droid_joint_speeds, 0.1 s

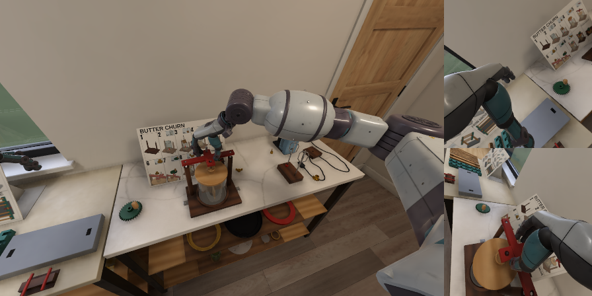R joints 85 56 -75 119 73 -60 15, 615 -117 243, 0 0 -100, 67 75 0, 52, tips 21 22 153, 33 94 155, 10 95 154. L joints 73 90 -57 121 82 -58 18, 558 446 314, 0 0 -100, -97 26 0, 119, tips 21 28 143, 30 -144 145, 6 -144 146. Torso joints 548. Base. Head -18 40. Camera 137 -26 677, 73 -24 -64, -31 -95 0

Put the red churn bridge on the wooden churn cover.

[-0.06, 0.00, -0.02, -0.01, -0.06, 0.05, 0.00, 0.69, 0.000, 0.000, 0.000, 0.000, 0.000, 0.000, 0.000, 0.000, 0.000, 0.00, 0.00, 0.00, 0.00, 0.00, 0.00, 0.00, 0.00, 0.000, 0.000, 0.000, 0.000, 0.000, 0.000, 0.000, 0.000, 0.000, 0.000, 0.000, 0.000, 0.00, 0.00, 0.00]
